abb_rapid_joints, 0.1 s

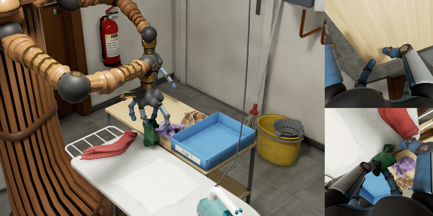R joints 30 82 -103 109 78 -80 2, 590 -28 1032, 0 0 -100, 18 98 0, 4, tips 0 -4 179, 81 0 179, 0 20 176, -80 0 179. L joints 92 77 -116 132 62 -81 127, 417 412 979, 0 0 -100, -15 -99 0, 34, tips 0 27 179, 146 0 157, 0 -27 179, -146 0 158. Torso joints 490. Base. Camera 1269 -1575 2124, -32 80 -52, 93 36 -2
T_ROB_R: MoveAbsJ [29.5,82.1,-103.4,108.8,77.8,-80.0,1.5], vmax, fine, tool0;
T_ROB_R: g_MoveTo 4.4;
T_ROB_R: Set_thumb [0.0,-3.6,178.9];
T_ROB_R: Set_index [80.6,0.0,179.0];
T_ROB_R: Set_middle [-0.2,20.5,176.4];
T_ROB_R: Set_ring [-80.1,0.0,178.9];
T_ROB_L: MoveAbsJ [91.7,77.0,-115.8,132.3,62.5,-80.7,127.0], vmax, fine, tool0;
T_ROB_L: g_MoveTo 33.9;
T_ROB_L: Set_thumb [0.0,26.7,178.7];
T_ROB_L: Set_index [146.0,0.0,157.5];
T_ROB_L: Set_middle [-0.3,-26.8,179.3];
T_ROB_L: Set_ring [-145.7,0.0,157.7];
Set_torso [489.7];
Set_base [0.0,0.0,0.0];

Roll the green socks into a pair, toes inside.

T_ROB_R: MoveAbsJ [27.5,83.6,-101.6,105.5,80.4,-80.6,-7.9], vmax, fine, tool0;
T_ROB_R: g_MoveTo 0.0;
T_ROB_R: Set_thumb [0.0,19.8,161.6];
T_ROB_R: Set_index [80.0,0.0,178.9];
T_ROB_R: Set_middle [0.3,-8.6,157.5];
T_ROB_R: Set_ring [-79.4,0.0,178.8];
T_ROB_L: g_MoveTo 34.2;
T_ROB_L: Set_index [146.4,0.0,157.4];
T_ROB_L: Set_middle [-0.3,-26.7,179.3];
T_ROB_L: Set_ring [-146.0,0.0,157.4];
Set_base [0.2,-0.1,0.0];
